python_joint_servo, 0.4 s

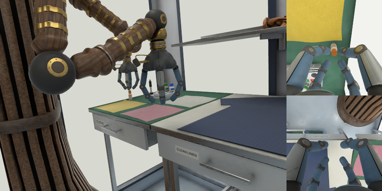R joints -57 -23 40 134 17 -115 -40, 379 -220 929, 0 0 -100, 41 91 0, 55, tips 0 -37 179, 37 0 179, 0 37 179, -37 0 179. L joints -36 49 110 114 -46 -90 -109, 434 502 896, -2 5 -100, -91 41 4, 38, tips 0 29 179, 29 0 179, 0 -28 179, -29 0 179. Torso joints 518. Base. Camera 70 -956 1083, 30 94 -17, 94 -32 -11
right.servo_j([-0.988, -0.409, 0.703, 2.347, 0.289, -2.012, -0.701])
right.gripper.move(0.055)
right.move_thumb(0.000, -0.037, 0.179)
right.move_index(0.037, 0.000, 0.179)
right.move_middle(0.000, 0.037, 0.179)
right.move_ring(-0.037, 0.000, 0.179)
left.servo_j([-0.628, 0.855, 1.911, 1.995, -0.811, -1.567, -1.903])
left.gripper.move(0.038)
left.move_thumb(0.000, 0.029, 0.179)
left.move_index(0.029, 0.000, 0.179)
left.move_middle(0.000, -0.028, 0.179)
left.move_ring(-0.029, 0.000, 0.179)
torso.move(0.518)
base.move(0.000, 0.000, 0.000)

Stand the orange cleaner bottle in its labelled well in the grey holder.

right.gripper.move(0.054)
right.move_thumb(0.000, -0.037, 0.178)
left.servo_j([-0.629, 0.850, 1.916, 1.990, -0.806, -1.561, -1.901])
left.move_index(0.028, 0.000, 0.179)
